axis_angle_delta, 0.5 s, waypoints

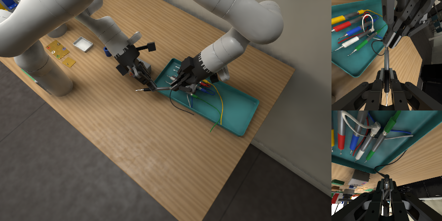R 523 -440 102, -62 3 -79, -5 -100 0, 10. L 433 -423 95, 52 -54 -66, -4 -79 62, 11. Camera 456 -775 654, 3 40 -92, 99 -12 -2

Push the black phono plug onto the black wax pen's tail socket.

right position: -0.7 0.1 0.0; rotation: 0.31 0.95 -0.07 0.2; gripper: 0.0
left position: 0.2 0.1 0.0; gripper: 0.0
